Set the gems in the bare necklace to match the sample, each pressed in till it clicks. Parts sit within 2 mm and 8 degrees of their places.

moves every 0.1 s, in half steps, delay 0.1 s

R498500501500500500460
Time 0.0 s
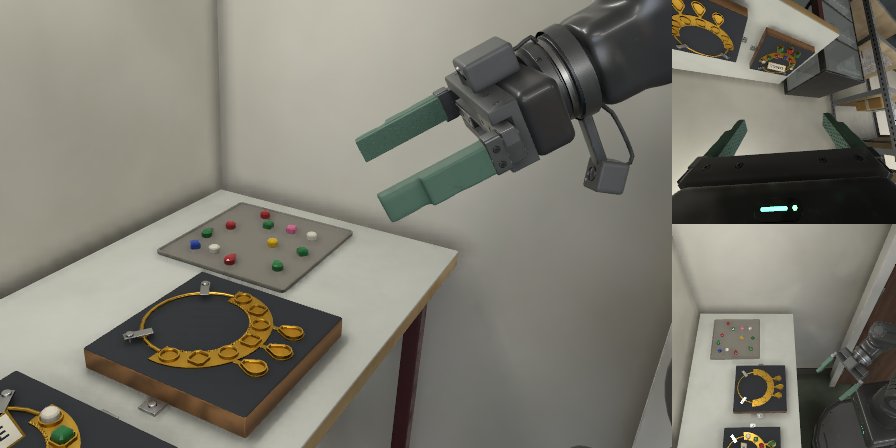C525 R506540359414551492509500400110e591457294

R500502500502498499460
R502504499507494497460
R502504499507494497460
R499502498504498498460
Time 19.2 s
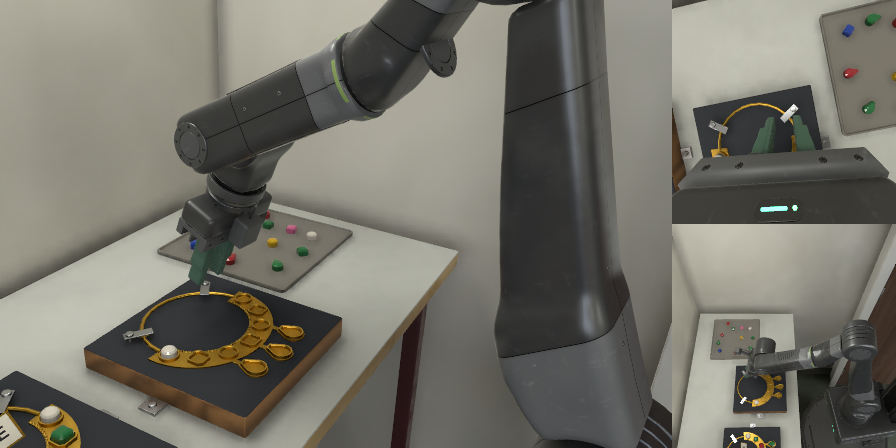C525 R461605436469593520555500583025e530497366

R524500619503492501500
R524498619501492502500
R524498619500492500500
R523502617502492499500
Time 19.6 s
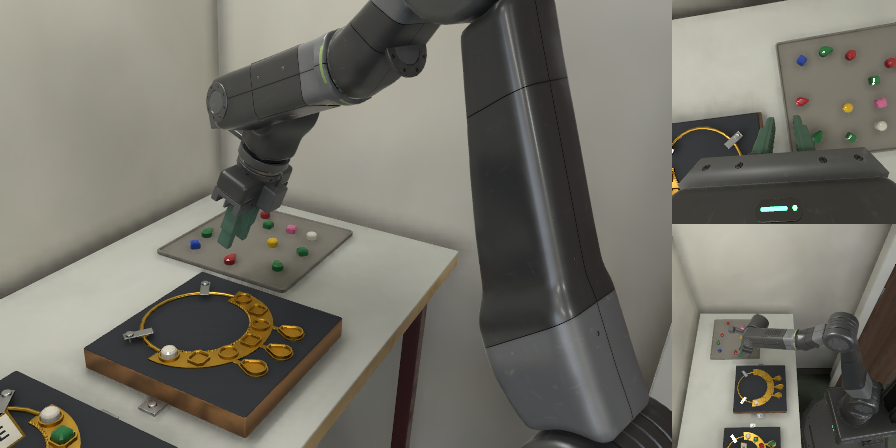C525 R466605463468593518550501587025e526502381

R523508617502494499500
R523514617502494499500
R522520615502492499500
R520524601501494502500
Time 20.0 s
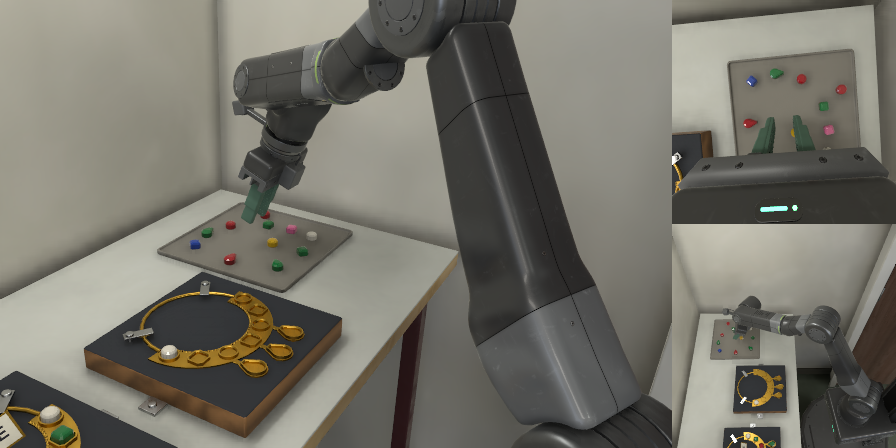C525 R471608492467593516544500590025e522515404

R517524580501496502500
R510518550
R505512524502498499500
R503504505
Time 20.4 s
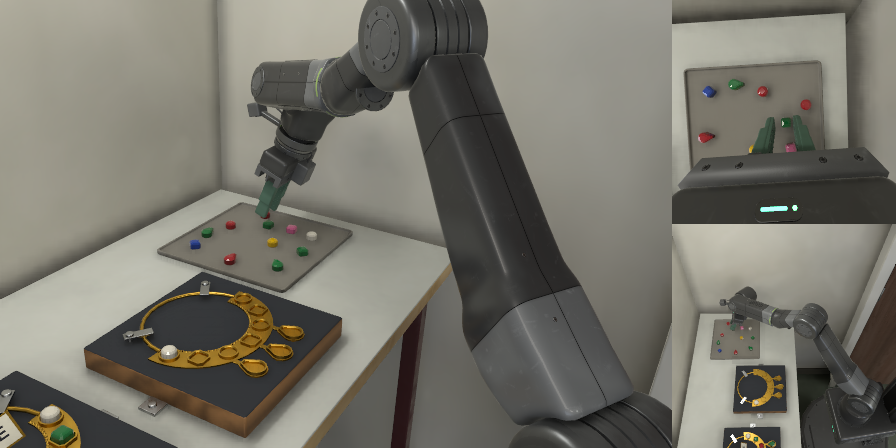C525 R473613505466593515542500591025e521523413

R502500499
hold
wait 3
R500496496
hold
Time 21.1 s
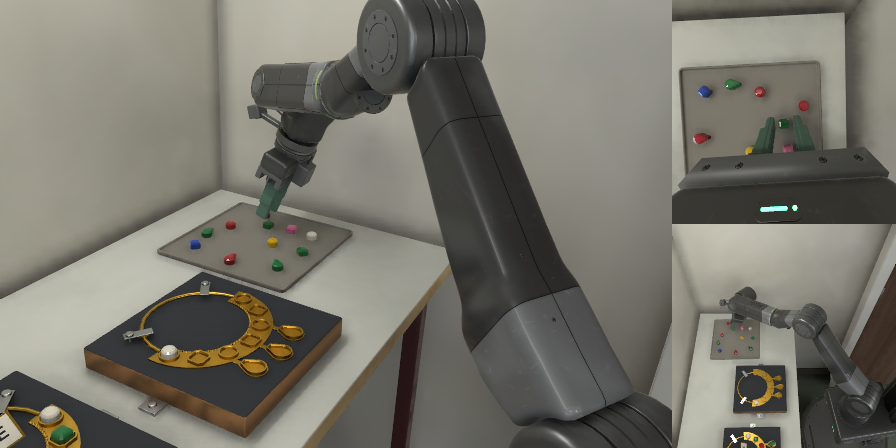C525 R473613505467593516542500591025e521524414

hold
hold
R499506498
R498516496
R498520496
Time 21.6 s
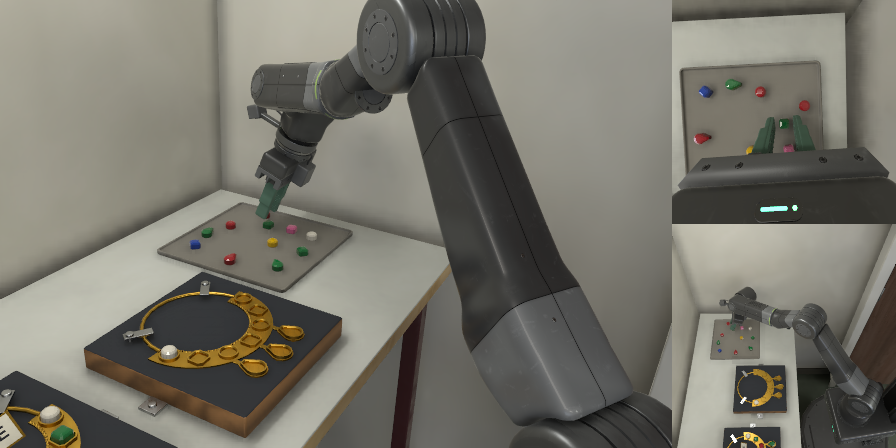C525 R473614505467593516542500591025e520524414

R499516498501502502500
R499510498
R501504497
hold
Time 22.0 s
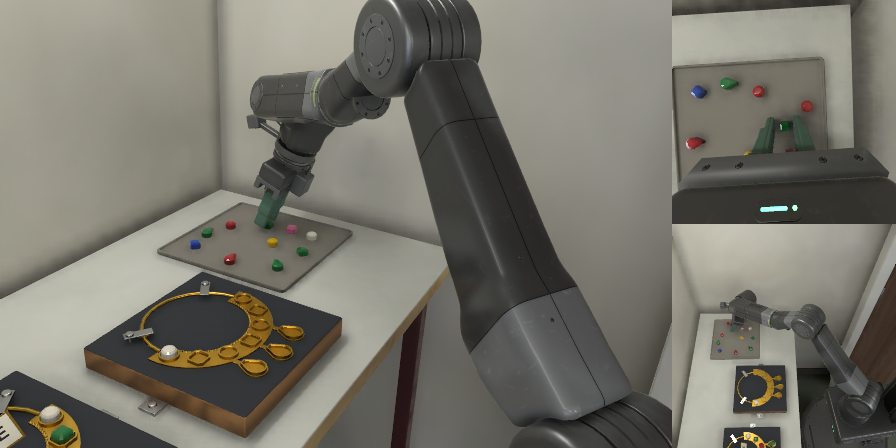C525 R473617505466593516543500591025e520525415

R501498497500500500475
hold
hold
hold
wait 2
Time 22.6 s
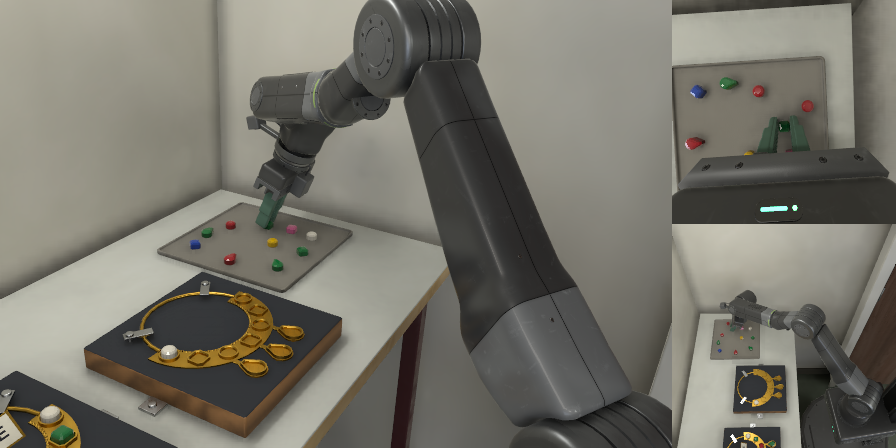C525 R473618505466593516543500591015e520525415

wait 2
R500482496
R499464489
R498452466
R496452438
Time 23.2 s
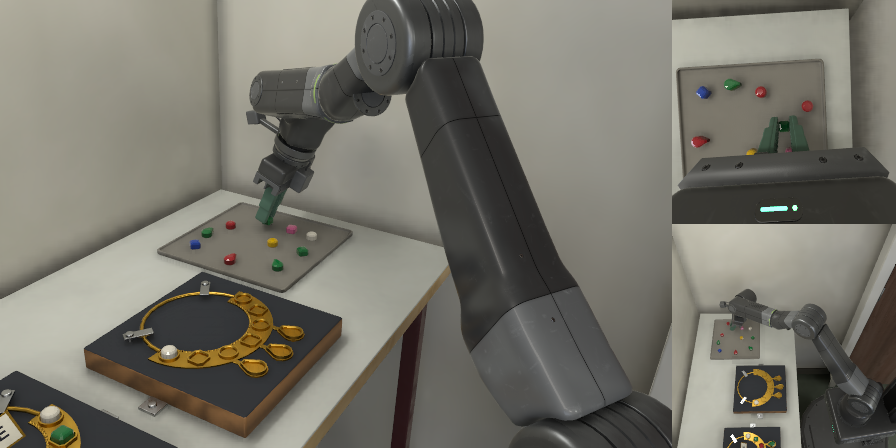C525 R472613503466593516543500591015e521521411

R492458407
R490468383
R489480371500502500500
R488490369
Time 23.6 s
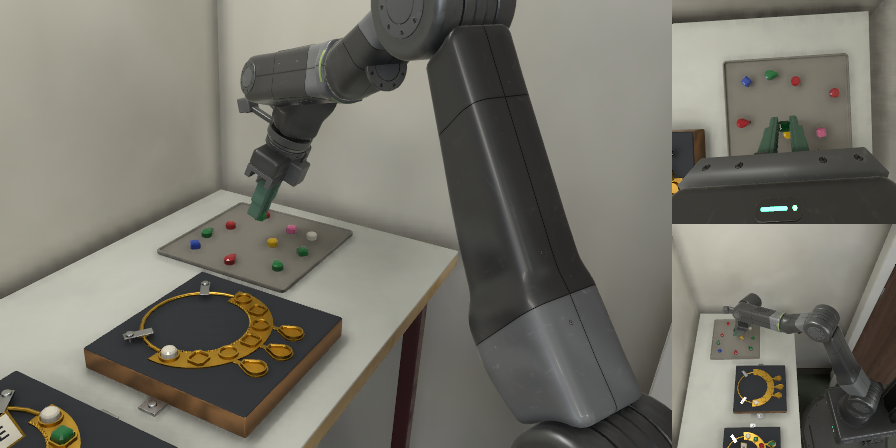C525 R470605482466593517543499590015e525508393

R488494369497502499500
R487496367
R489498366500502500500
R489500366
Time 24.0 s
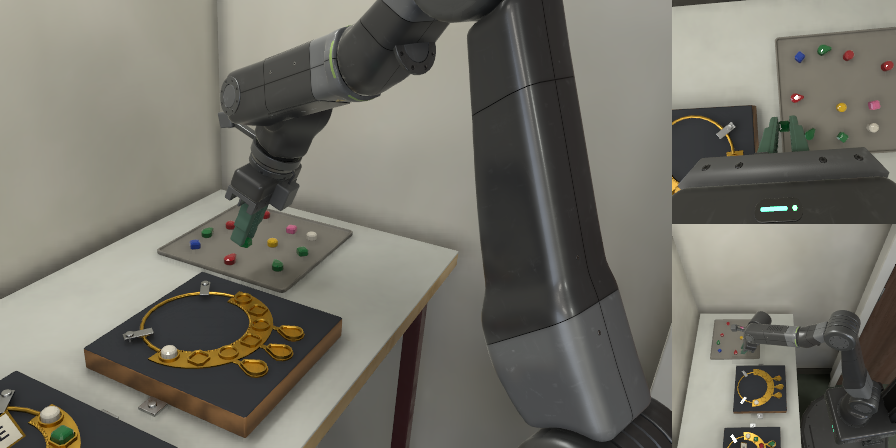C525 R468604457467593517544500590015e528501379

R489498366
R488498369498502501500
R488502369
R489506371
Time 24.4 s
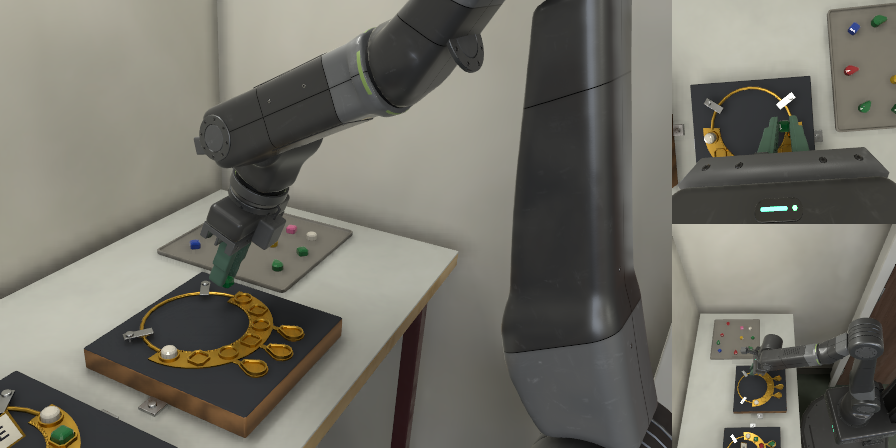C525 R466604428467593518546500589015e535495362

R490510388
R491512409498502501500
R495514441
R497510470
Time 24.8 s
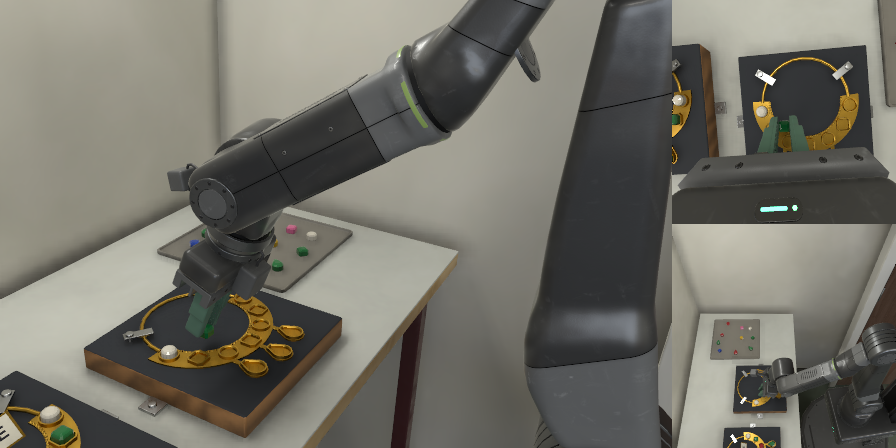C525 R464607403467593518547500588015e541493353

R499506489
hold
hold
hold
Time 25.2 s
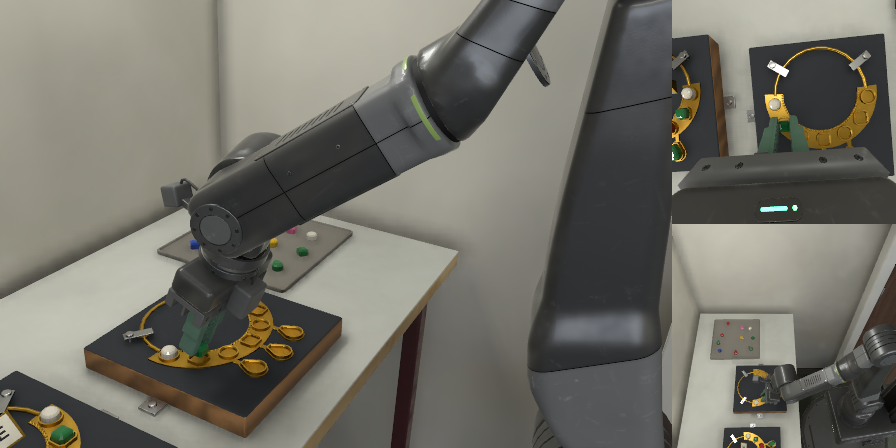C525 R463608399467593517547500588015e541493352

hold
hold
R499500503
hold
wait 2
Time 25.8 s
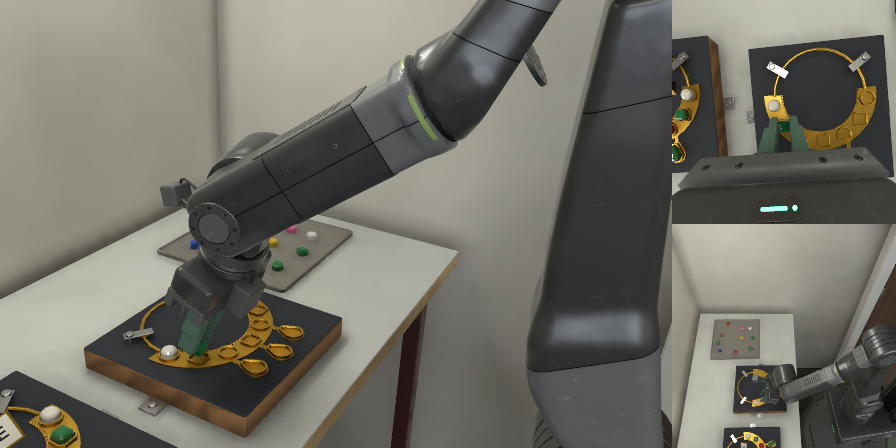C525 R463608400467593517547500588015e541493352

R500504500
R500508500
R500510500
R500510500
R502514499
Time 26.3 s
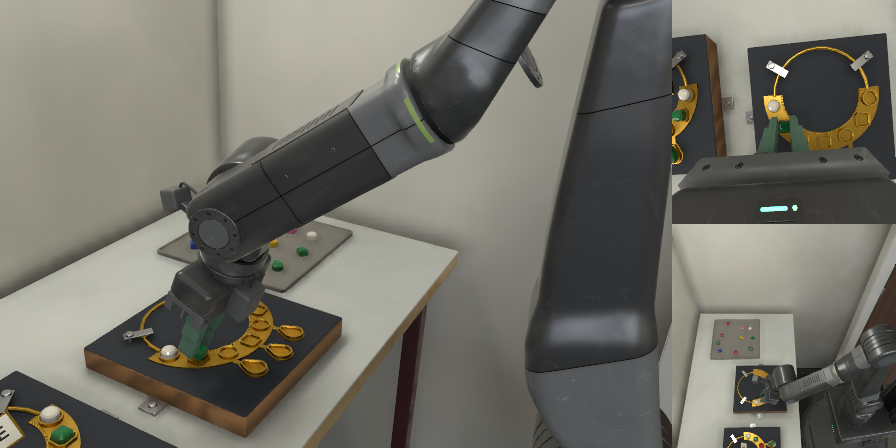C525 R463610400467593517547500588015e539493353

R502516499502500499500
R500522500
R500528500
R500528500
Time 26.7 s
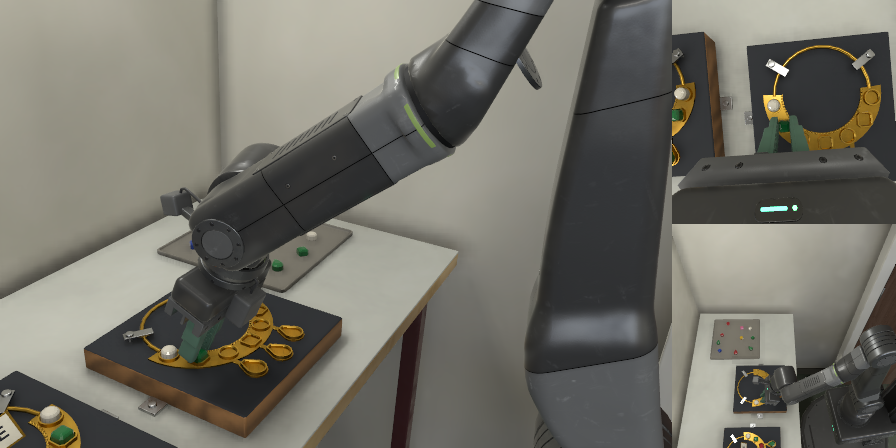C525 R463611400466592518547500588015e538493353

hold
hold
hold
R500510500
R500498500
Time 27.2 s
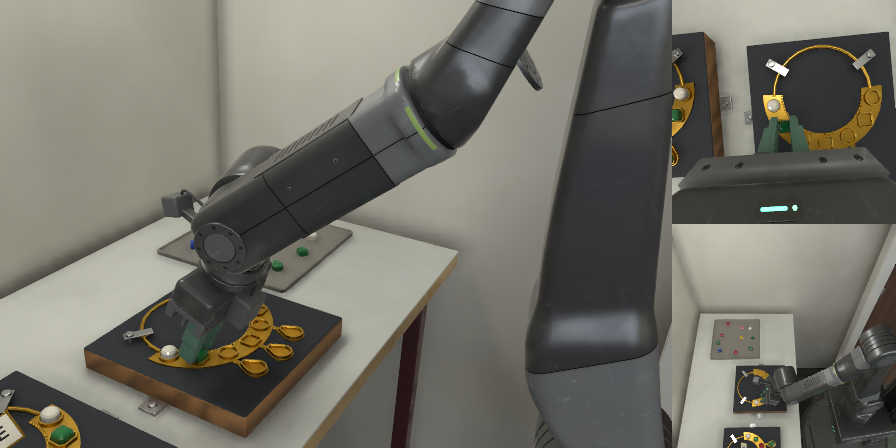C525 R463611400466592519547500588015e538493353

R500494500
hold
hold
R500496500
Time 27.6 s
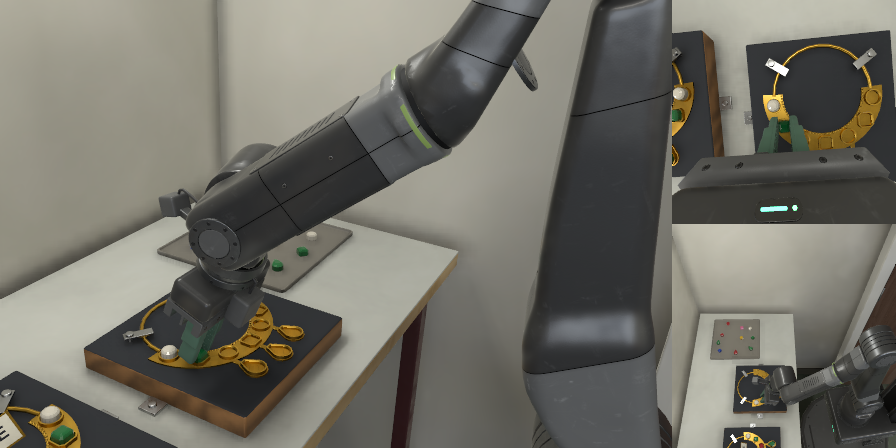C525 R463611400467593518547500588015e538493353

R500498500500500500510
R500498500500500500506
hold
hold
hold
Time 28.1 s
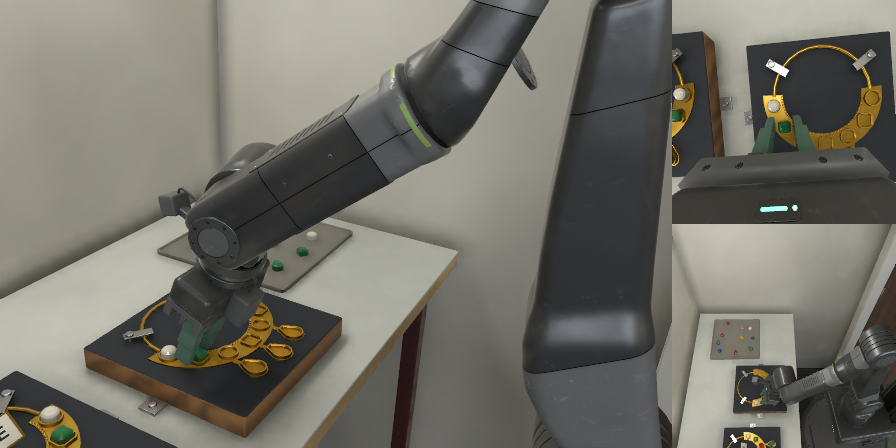C525 R463611400467593518547500588025e538493353

hold
R502498499
R502492499
R501484502
R501480513
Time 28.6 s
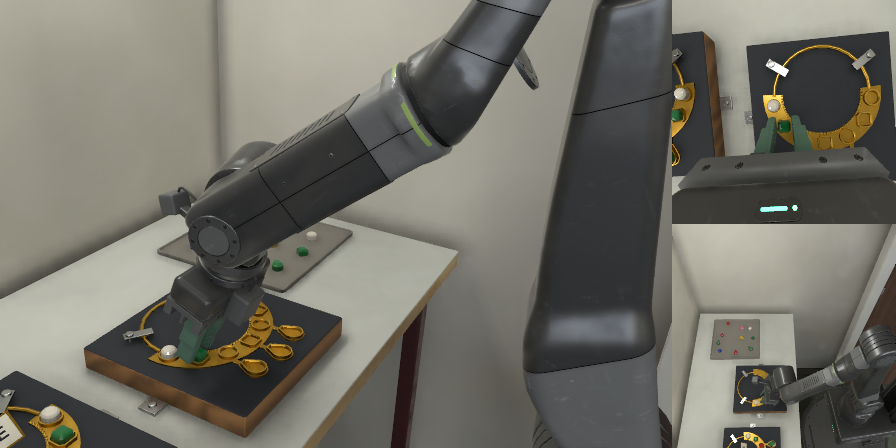C525 R463610400467593518547500588021e539493353

R500478529500500500505
R498482554
R496486577
R495492595
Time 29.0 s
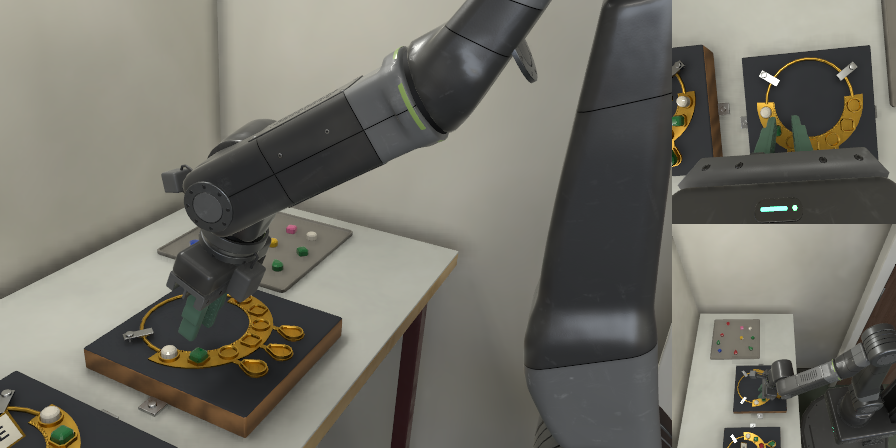C525 R463606406467593518547500588023e540493354

R494494602
R496498605
R494498606
R494498606
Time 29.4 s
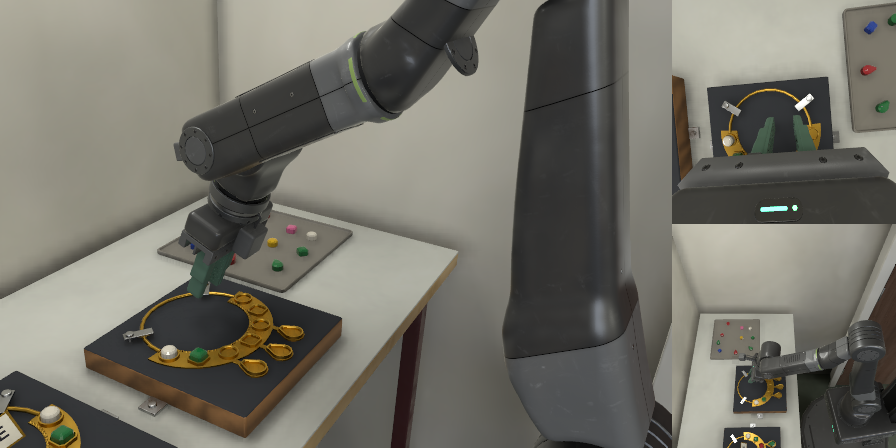C525 R461605428467593517547500588026e532496364

R496498605
R497500603
R495500604
R495498604
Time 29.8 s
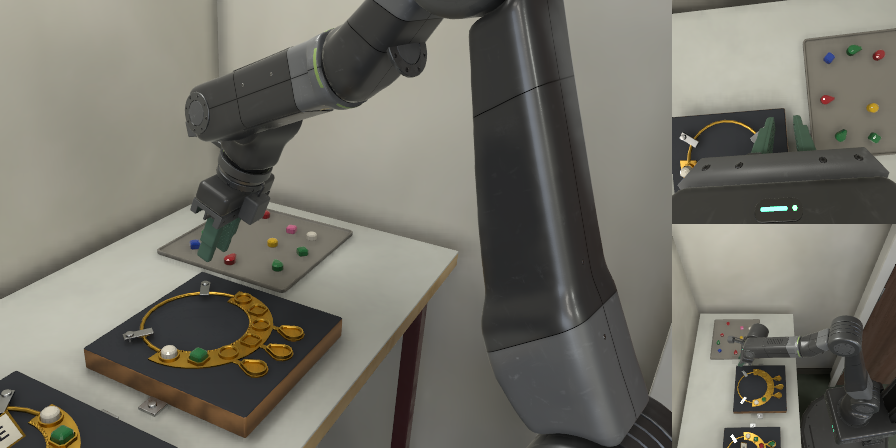C525 R460605452467593517547500588026e525501377

R495498604
R495502604501498502500
R495506604
R496514605
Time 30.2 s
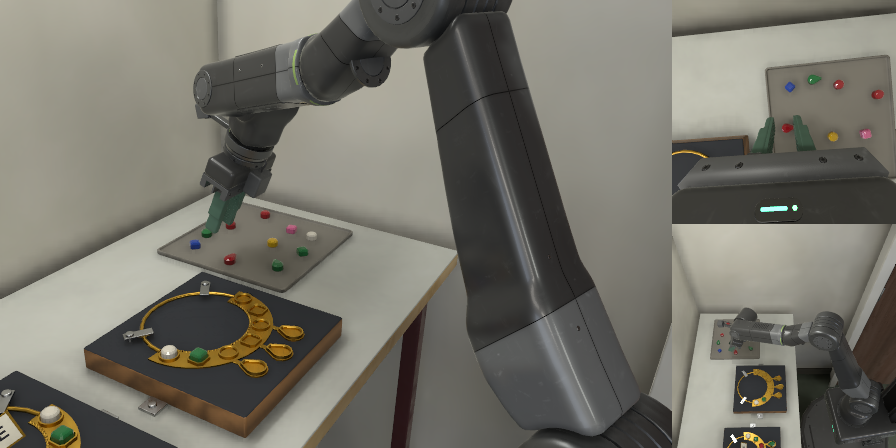C525 R458605478467593517546500589026e517512396

R496520601
R496524588
R497524570
R499518545
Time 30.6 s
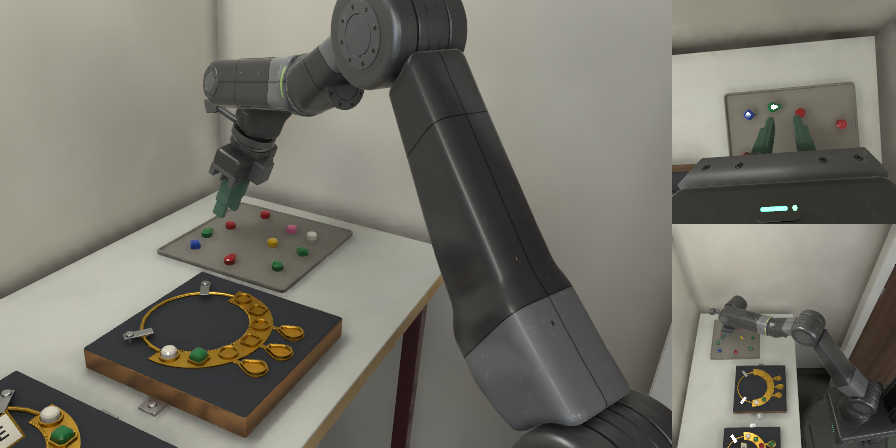C525 R457610497467593516546501589026e514522408

R499512522
R501504506
hold
hold
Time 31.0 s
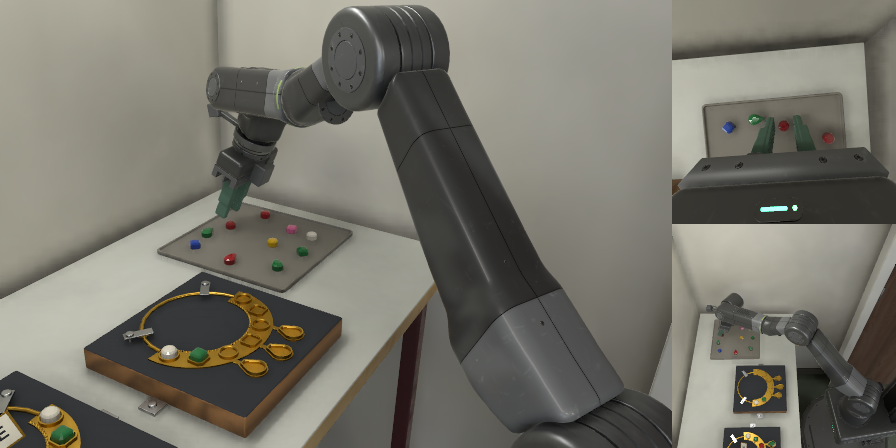C525 R456613504467593517546500589026e512528413

hold
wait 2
R500496496
hold
hold
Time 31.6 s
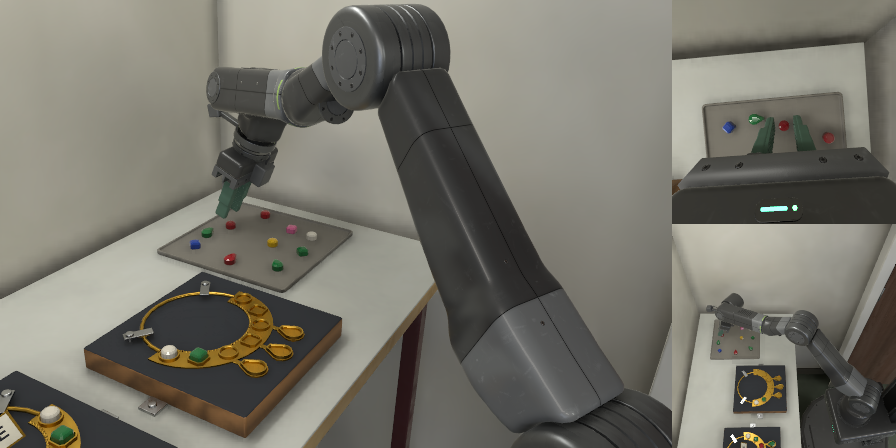C525 R456613504466593517546500589026e512528413

hold
R502508495
R502516495
R500518496
R501516497
